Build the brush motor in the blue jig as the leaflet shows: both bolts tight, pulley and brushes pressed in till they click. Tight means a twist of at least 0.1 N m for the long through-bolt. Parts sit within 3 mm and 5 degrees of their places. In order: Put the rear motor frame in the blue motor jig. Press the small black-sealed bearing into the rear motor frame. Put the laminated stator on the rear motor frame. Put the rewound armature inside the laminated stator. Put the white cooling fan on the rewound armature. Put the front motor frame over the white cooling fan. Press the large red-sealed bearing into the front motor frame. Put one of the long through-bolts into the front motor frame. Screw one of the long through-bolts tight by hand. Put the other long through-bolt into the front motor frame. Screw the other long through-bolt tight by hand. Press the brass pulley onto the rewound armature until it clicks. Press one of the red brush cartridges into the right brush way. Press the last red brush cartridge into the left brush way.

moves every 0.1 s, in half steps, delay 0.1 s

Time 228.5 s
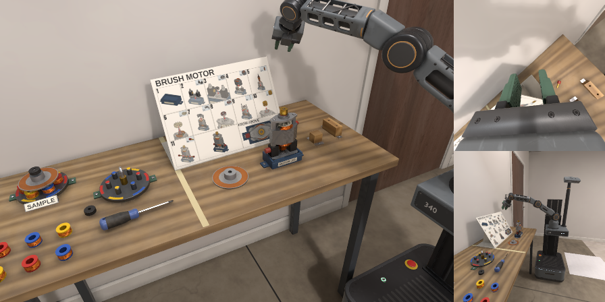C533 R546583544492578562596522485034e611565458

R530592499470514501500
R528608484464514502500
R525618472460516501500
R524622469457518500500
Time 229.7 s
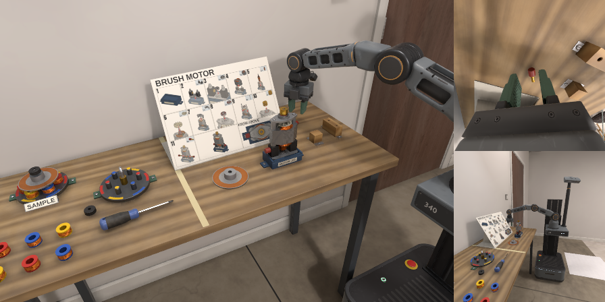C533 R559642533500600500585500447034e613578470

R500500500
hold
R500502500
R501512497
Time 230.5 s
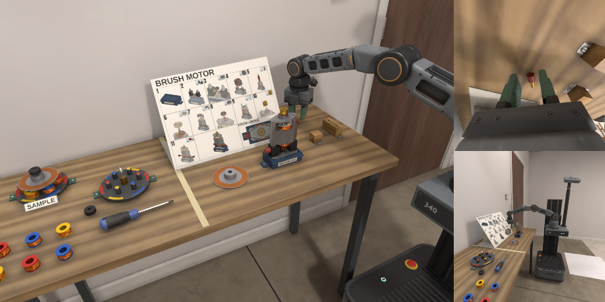C533 R559648532500600500584500446034e613579470

R500528500
R500520500
R500514500
hold
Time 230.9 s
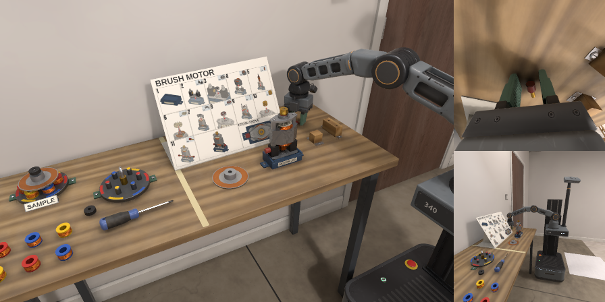C533 R559654532500600500584500446034e613582471

R500502500
R500500500500500500466
hold
hold
hold
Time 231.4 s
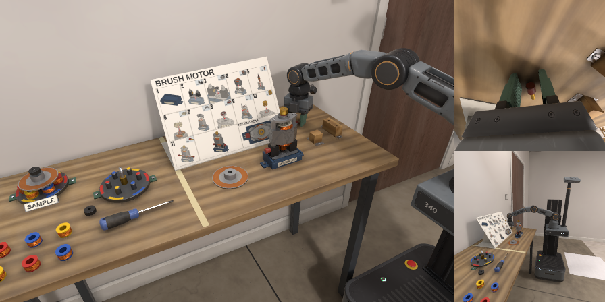C533 R559655532500600500584500446030e612582471

hold
hold
hold
hold
R501484497
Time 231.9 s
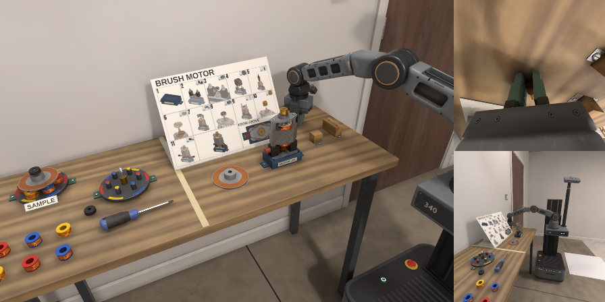C533 R559655532500600500584500446015e612582471

R502468495503502503500
R508462482509506507500
R514466466513508512500
R519468451519512516500
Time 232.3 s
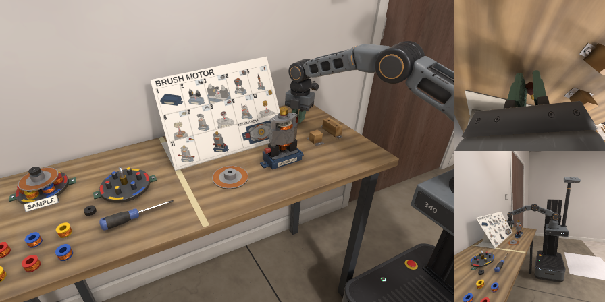C533 R560650531498600503583504444015e614575469

R522470443523514519500
R527470435526516522500
R529470430529518523500
R526474431526516522500
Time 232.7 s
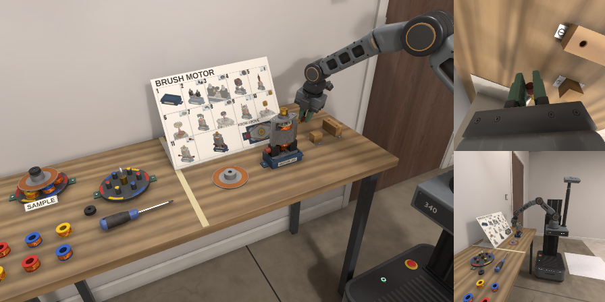C533 R564643519485597520575525438015e622553456

R520480438523514519500
R514486451519512514500
R512488461513510512500
R509492468511508511500
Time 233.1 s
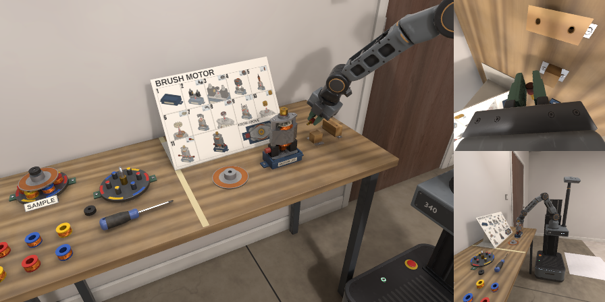C533 R569638506474588539563546437015e630541443

R506494472510506509500
R504494472509506507500
R505494474509508507500
R505496474510508509500
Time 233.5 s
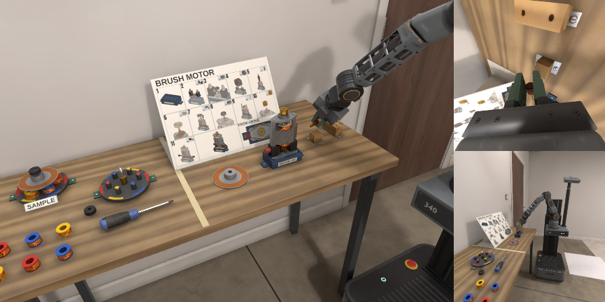C533 R570637500471583547557555438015e633537438

R504496472510506509500
R502496473510506509500
R502498473512506508500
R500498468513508510500
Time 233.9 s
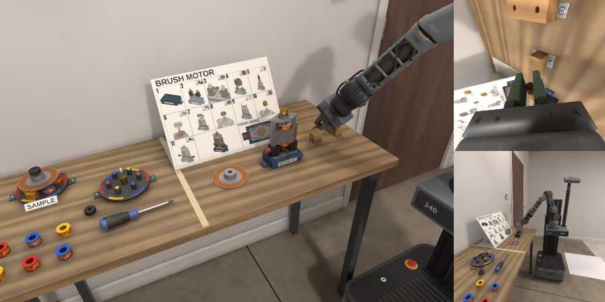C533 R571636494468578554550562440015e635536434

R497496460514510514500
R485496448520512518500
R472494438524514522500
R457494442527516524500
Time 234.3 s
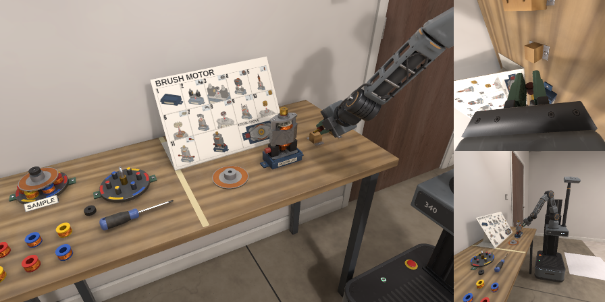C533 R570635485465568565540573444015e634535429

R448496452526516522500
R453498470519512516500
R467498483513508510500
R482498494507504506500
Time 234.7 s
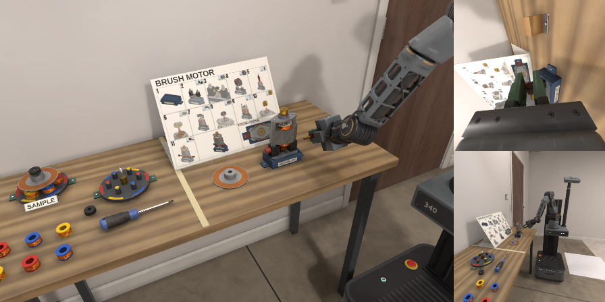C533 R561634475464550579522587455015e623539424

hold
hold
hold
R509506505
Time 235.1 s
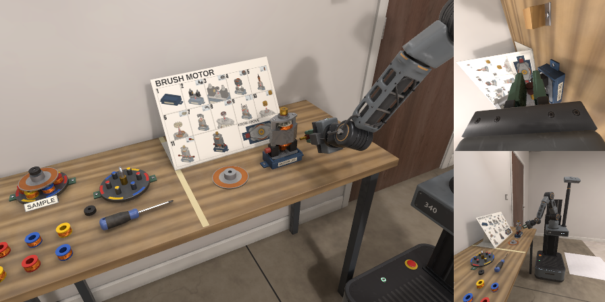C533 R559634474464547581519588457015e621540424

R516512513
R514522524
R507528534498500501500
R496530536
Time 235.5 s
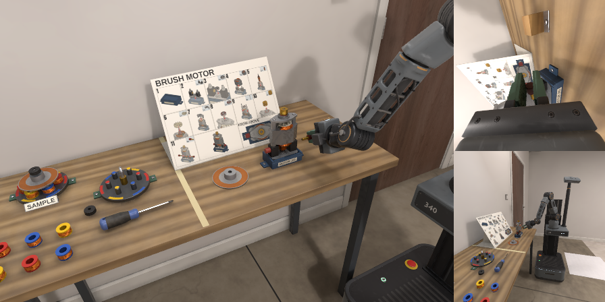C533 R561637477464547581519588457015e620541425

R487526531
R484518519
R486508508
R492502501
